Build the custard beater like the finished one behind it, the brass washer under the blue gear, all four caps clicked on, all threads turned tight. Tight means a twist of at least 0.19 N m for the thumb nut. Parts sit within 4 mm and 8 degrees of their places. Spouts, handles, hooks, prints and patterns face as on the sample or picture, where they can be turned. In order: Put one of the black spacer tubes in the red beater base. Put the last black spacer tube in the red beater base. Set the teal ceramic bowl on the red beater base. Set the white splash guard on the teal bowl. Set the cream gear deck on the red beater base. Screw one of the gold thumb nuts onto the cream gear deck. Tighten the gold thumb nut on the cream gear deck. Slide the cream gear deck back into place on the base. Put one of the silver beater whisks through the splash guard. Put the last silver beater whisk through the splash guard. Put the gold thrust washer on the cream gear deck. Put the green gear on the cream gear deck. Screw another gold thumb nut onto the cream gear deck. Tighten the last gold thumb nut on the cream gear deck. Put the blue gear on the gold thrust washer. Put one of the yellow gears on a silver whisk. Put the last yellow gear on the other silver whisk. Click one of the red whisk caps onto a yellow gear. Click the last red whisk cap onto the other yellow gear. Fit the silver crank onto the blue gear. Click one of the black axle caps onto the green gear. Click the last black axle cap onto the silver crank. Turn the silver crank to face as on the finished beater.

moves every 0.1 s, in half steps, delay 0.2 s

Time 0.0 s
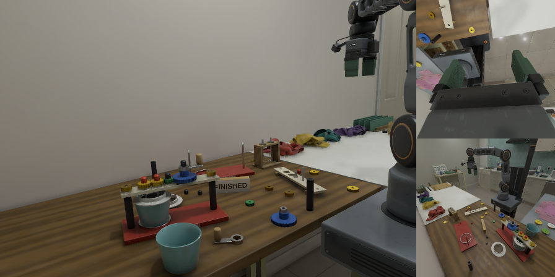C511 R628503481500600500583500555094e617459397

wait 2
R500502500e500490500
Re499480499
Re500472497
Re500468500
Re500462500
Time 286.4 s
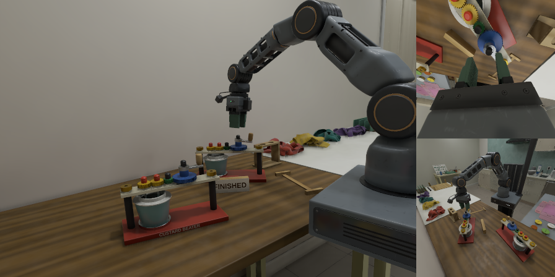C511 R527544505490599496553509584038e576465440

R501504501513466504500
R500504503510466501500
R500508503507470501500
R501514501506476500500
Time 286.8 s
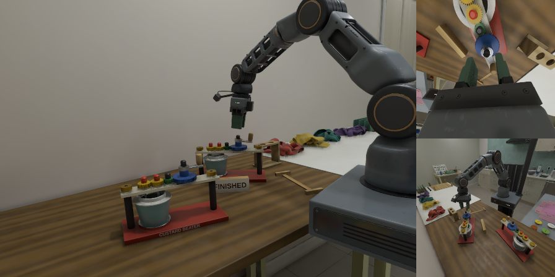C511 R527544505486599503530502595038e577463438

R500514500503486500500
R500508500
R500504500
R501500499500500500500
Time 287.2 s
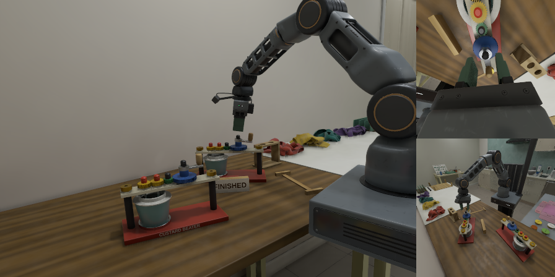C511 R527547505485599504513498599038e577463438

R500500500
R500512500
R500532500
R500544500499500501500
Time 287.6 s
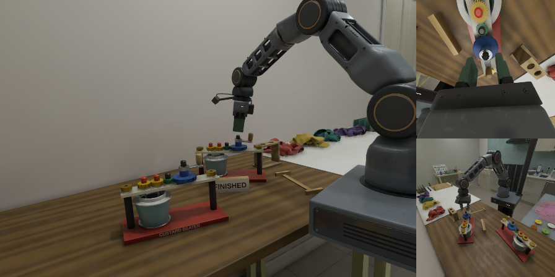C511 R527547505485599504513498599038e577463438

R500546500
R500534500
R500516500
hold
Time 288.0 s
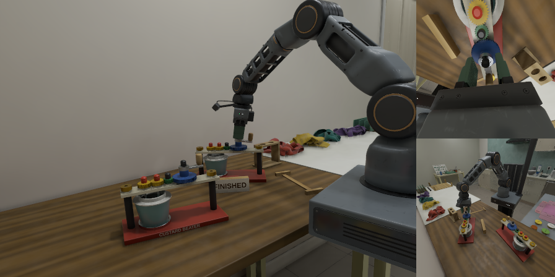C511 R527555505485599504513498599038e576465441

hold
R500500500500500500480
hold
hold
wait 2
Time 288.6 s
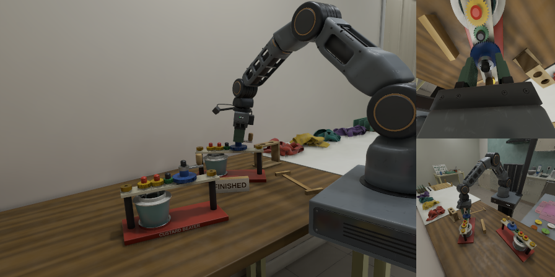C511 R527557505484599504513498599038e575466441

hold
hold
hold
R500500500498500490500
R500502500495500482500
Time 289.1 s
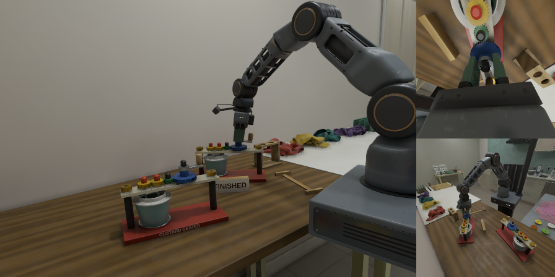C511 R527557505484599504513498599028e575466441

R500502500495500479500
R499500501496500480500
R500500500498500487500
R500500500498500496500
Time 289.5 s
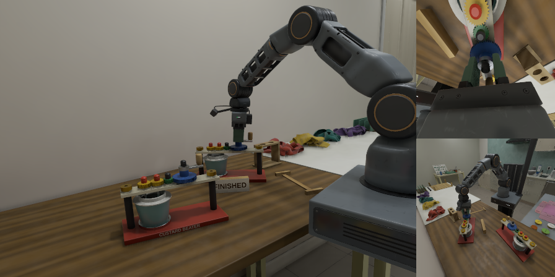C511 R527557505495600501512500599028e573469442

hold
hold
R500500500
R503500500500502503500
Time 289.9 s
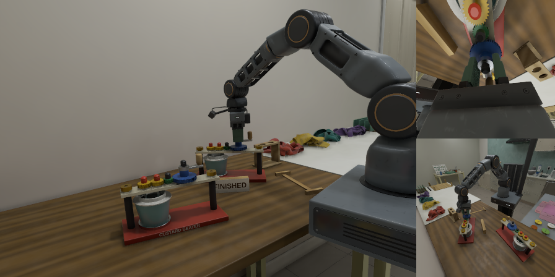C511 R527557505500600500512500599028e571470443

R503498500502502510500
R503498500502502518500
R501498499502500518500
R503500500502500513500
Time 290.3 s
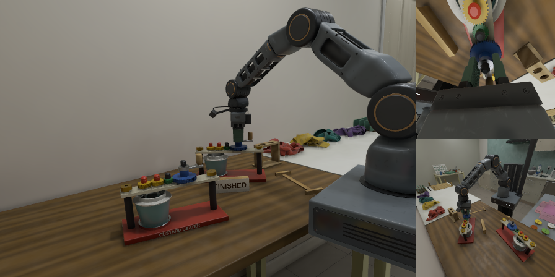C511 R527557505495600501513500599028e572469443

R503500500502500507500
hold
hold
R503502500499500499510
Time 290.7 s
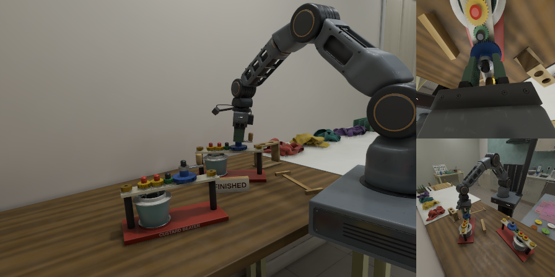C511 R527557505486599502514500599028e575467442

R503502500499500499509
hold
hold
hold
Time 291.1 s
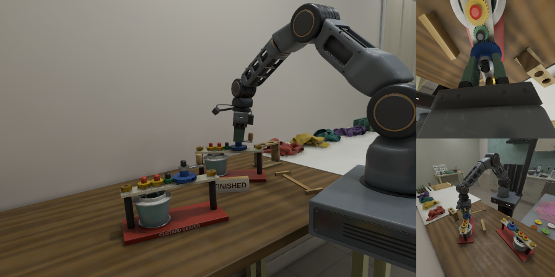C511 R527557505487599502514500599028e575467442

R500500500
hold
hold
hold
R500482500
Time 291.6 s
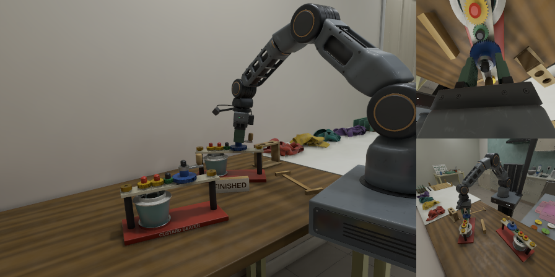C511 R528557505487599502514500599037e575467442

R500462500
R500446500
R499446499501500501500
R497466500
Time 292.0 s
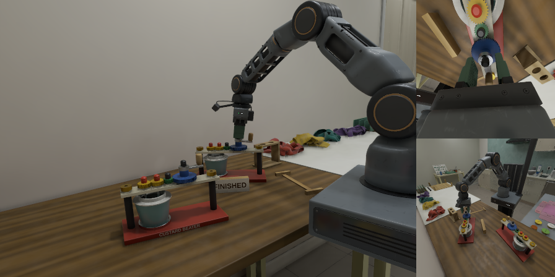C511 R528552505487599502514500599037e576466441

R499494499
hold
hold
hold
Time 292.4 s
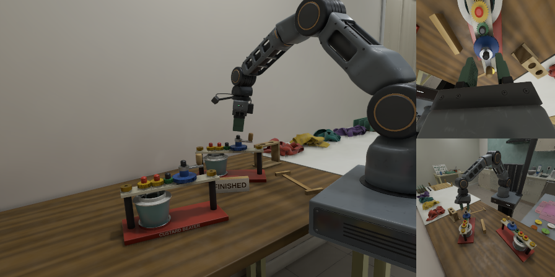C511 R527547505486599502514500599037e577463439

R500520500
R499542501
R499550501
R500544500501498501500
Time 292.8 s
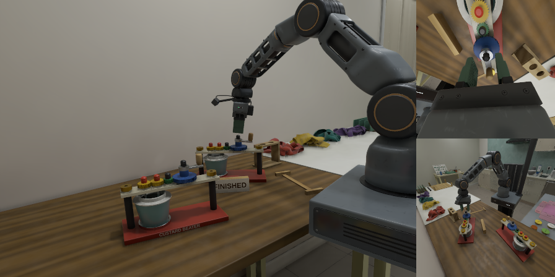C511 R527550505486599502514500599037e577464439

R501526499
hold
hold
R500498500500500500480
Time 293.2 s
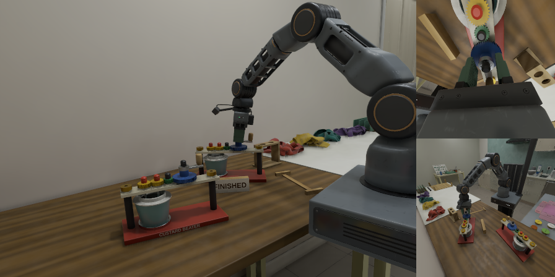C511 R527557505486599503513499599037e575467442

hold
hold
hold
hold
hold
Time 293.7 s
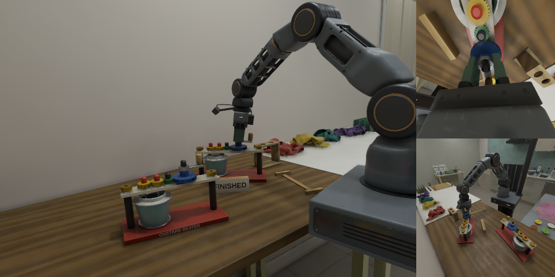C511 R527557505486599503513499599029e575466442

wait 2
R499500501496500483500
R499502501494500471500
R499502501496500478500
hold
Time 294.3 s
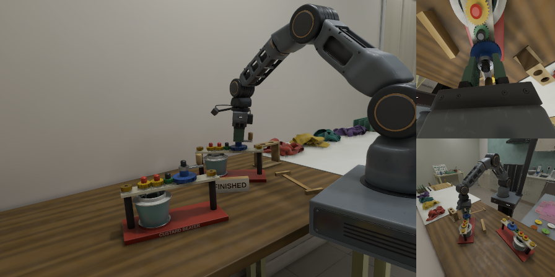C511 R527557505493600501513500599028e574467442

hold
R500500500500500500500
hold
R501500499500498500500
R504500498499496501500
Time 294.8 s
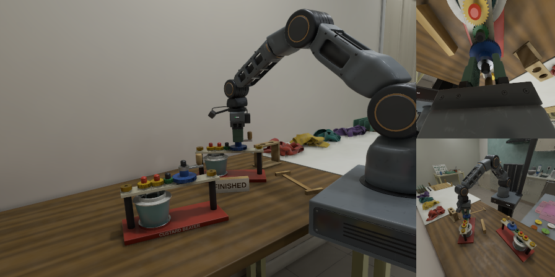C511 R527557505500600500513500599028e572470443

R503500500502496510500
R501498501502498518500
R501498501502500518500
R501500501502500513500
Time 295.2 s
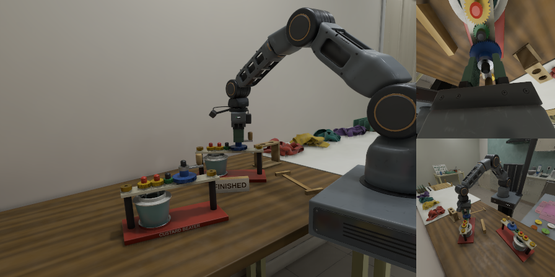C511 R527557505495600501510500599028e572469443

R503500500502500507500
hold
hold
R501502499500500500510
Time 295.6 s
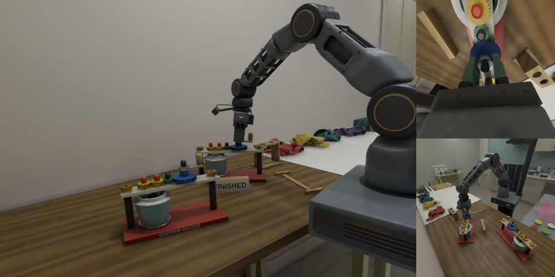C511 R527557505487599502511500599028e575467442

R501502499500500500509
hold
hold
R501500501
hold
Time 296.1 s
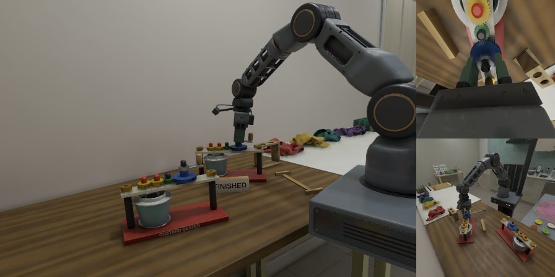C511 R528557505486599502511500599038e575467442

hold
hold
R499482499
R499462499
R500446500500502500500
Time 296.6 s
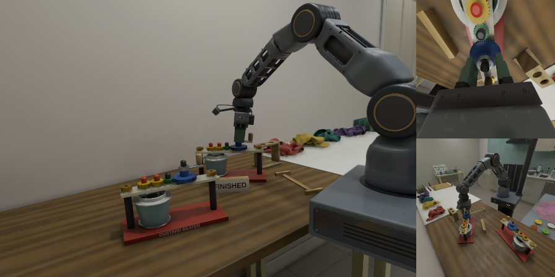C511 R528557505486599502511500599037e575467442

R500446500
R499468501501502499500
R497492500503502500500
R497504500
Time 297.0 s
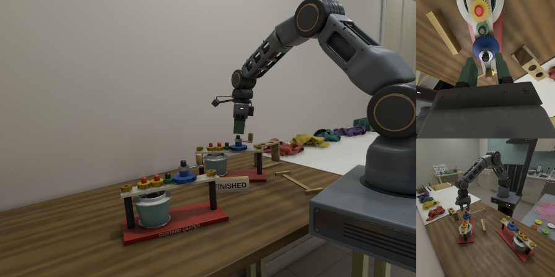C511 R528548505486599502511500599037e577464439

R500504500
hold
hold
R500520500
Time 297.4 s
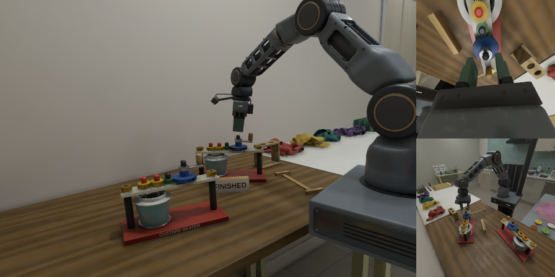C511 R527547505487599503512498599037e577463439

R500542500
R500550500
R500542500
R501524499
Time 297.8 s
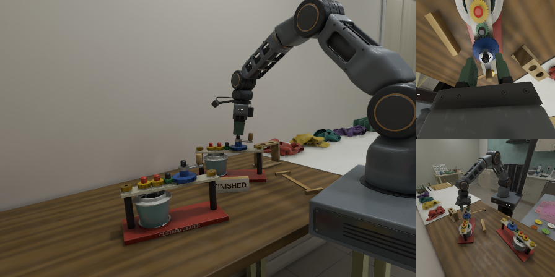C511 R527551505487599503512498599037e576465440

hold
R500500500
R500500500500500500480
hold
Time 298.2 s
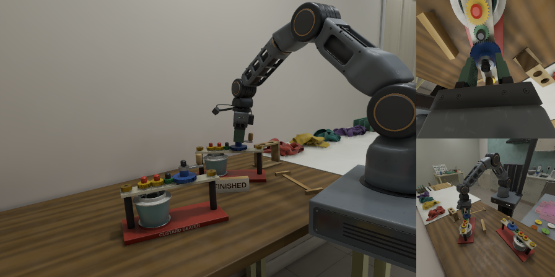C511 R528557505487599503512498599037e575466441

hold
hold
hold
hold
hold
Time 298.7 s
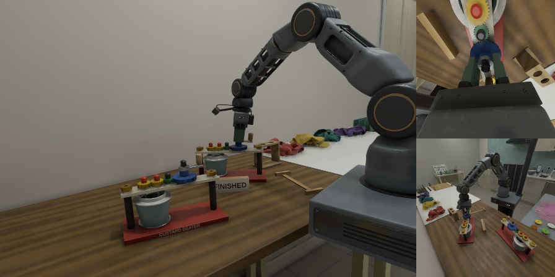C511 R527557505487599503512498599029e575466441

hold
R499500501495500485500
R499500501493500472500
R499502501496500478500
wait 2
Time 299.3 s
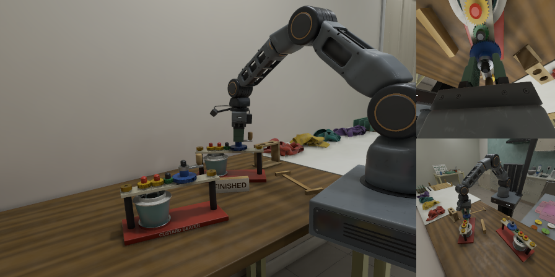C511 R527557505496600500512500599028e572469443

hold
R501500499
R504500498499502501500
R504498501502502510500
